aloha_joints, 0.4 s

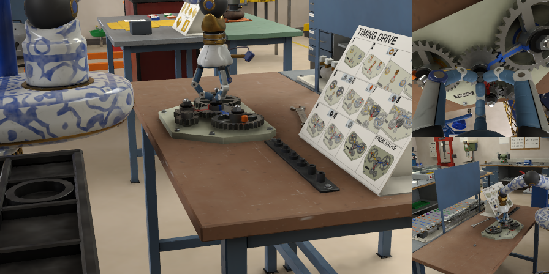R joints -70 66 -67 111 74 61 107, 463 163 65, 0 1 -100, -75 -66 -1, 14, tips 0 -15 132, 13 7 132, -13 8 133. Torso joints 578. Base. Camera 71 -1472 452, 21 94 -28, 97 -22 -3
[-1.221, 1.144, -1.162, 1.940, 1.283, 1.063, 1.864, 0.10, 0.000, -0.015, 0.132, 0.013, 0.007, 0.132, -0.013, 0.008, 0.133, 0.578, 0.000, 0.000, 0.000]

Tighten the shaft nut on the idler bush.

[-1.211, 1.124, -1.138, 1.937, 1.257, 1.039, 1.663, 0.15, 0.000, -0.018, 0.132, 0.016, 0.009, 0.132, -0.016, 0.010, 0.132, 0.577, 0.000, 0.000, 0.000]
